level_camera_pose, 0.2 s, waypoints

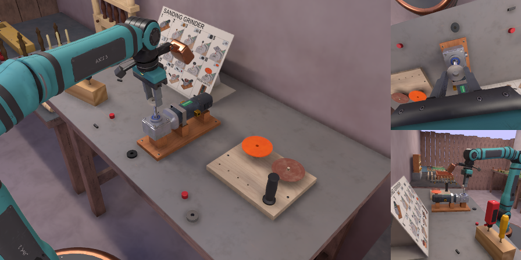R -127 611 911, 7 99 7, -67 0 74, 38. Base. Camera 810, 0 63 78, 100 0 0
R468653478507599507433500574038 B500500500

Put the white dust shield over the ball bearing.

R468658478507599507433500574029
